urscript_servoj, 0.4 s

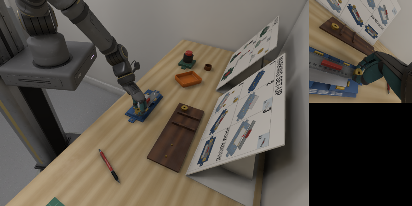R joints 58 43 44 130 58 -43 -49, 432 -140 36, 1 1 -100, 69 -73 0, 18, tips 13 22 104, 18 52 105, 4 54 105. Torso joints 581. Camera 512 -654 539, -3 74 -67, 100 8 4
servoj([1.0168, 0.7457, 0.7716, 2.2640, 1.0169, -0.7533, -0.8540])
rq_move(197)
set_thumb([0.013, 0.022, 0.104])
set_index([0.018, 0.052, 0.105])
set_middle([0.004, 0.054, 0.105])
set_torso([0.581])

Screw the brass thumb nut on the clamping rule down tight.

servoj([0.7652, 0.9800, 0.7987, 1.8238, 1.7863, -1.3567, -0.4344])
rq_move(245)
set_thumb([0.013, 0.036, 0.101])
set_index([0.017, 0.044, 0.103])
set_middle([0.004, 0.050, 0.103])
